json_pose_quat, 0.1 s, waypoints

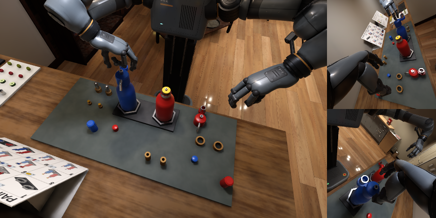R 508 -119 293, 1 0 -100, -27 96 0, 66, tips 17 6 124, 27 88 125, 6 88 125, -13 41 67. L 539 319 309, 0 0 -100, -51 86 0, 68, tips 16 -4 123, 27 -89 124, 6 -89 125, -13 -41 66. Base. Camera 910 147 704, -54 -13 -83, -28 96 4
{"right": {"position": [0.508, -0.119, 0.293], "rotation": [0.003, -0.138, 0.990, 0.001], "gripper": 0.066, "thumb": [0.017, 0.006, 0.124], "index": [0.027, 0.088, 0.125], "middle": [0.006, 0.088, 0.125], "ring": [-0.013, 0.041, 0.067]}, "left": {"position": [0.539, 0.319, 0.309], "rotation": [0.002, -0.265, 0.964, -0.001], "gripper": 0.068, "thumb": [0.016, -0.004, 0.123], "index": [0.027, -0.089, 0.124], "middle": [0.006, -0.089, 0.125], "ring": [-0.013, -0.041, 0.066]}, "base": [0.000, 0.000, 0.000]}

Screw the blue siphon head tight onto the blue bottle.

{"right": {"position": [0.508, -0.120, 0.276], "thumb": [0.017, 0.005, 0.124], "index": [0.027, 0.087, 0.125], "middle": [0.006, 0.087, 0.124]}, "left": {"position": [0.539, 0.318, 0.309], "rotation": [0.002, -0.262, 0.965, 0.001], "gripper": 0.069}}
